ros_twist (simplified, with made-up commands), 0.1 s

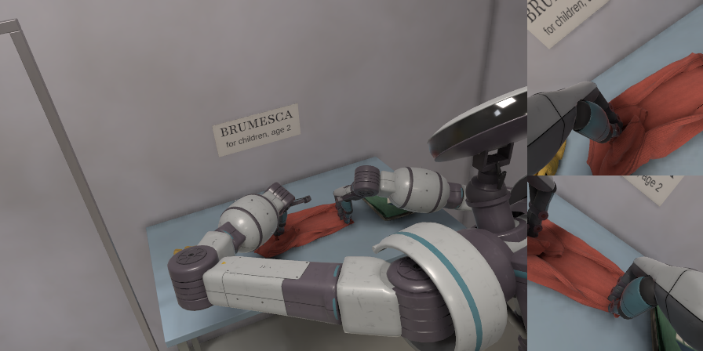R 745 -75 34, 1 0 -100, 99 -10 1, 0, tips 22 48 154, 31 66 156, 6 62 153. L 809 169 42, -1 0 -100, -100 10 1, 0, tips 22 -50 153, 31 -60 154, 8 -60 154. Base. Camera -309 608 1030, 80 -29 -53, -42 -90 -13

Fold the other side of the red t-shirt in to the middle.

right_twist: {linear: {x: 0.000, y: 0.000, z: 0.000}, angular: {x: 0.00, y: 0.00, z: 0.00}}
right_gripper: {position: 0.000}
right_thumb: {thumb_x: 0.000, thumb_y: 0.000, thumb_z: 0.000}
right_index: {index_x: 0.000, index_y: 0.000, index_z: 0.000}
right_middle: {middle_x: 0.000, middle_y: 0.000, middle_z: 0.000}
left_twist: {linear: {x: 0.036, y: -0.003, z: 0.021}, angular: {x: 0.00, y: 0.00, z: 0.00}}
left_gripper: {position: 0.000}
left_thumb: {thumb_x: 0.000, thumb_y: 0.000, thumb_z: 0.000}
left_index: {index_x: 0.000, index_y: 0.000, index_z: 0.000}
left_middle: {middle_x: 0.000, middle_y: 0.000, middle_z: 0.000}
cmd_vel: {linear: {x: 0.000, y: 0.000}, angular: {z: 0.00}}
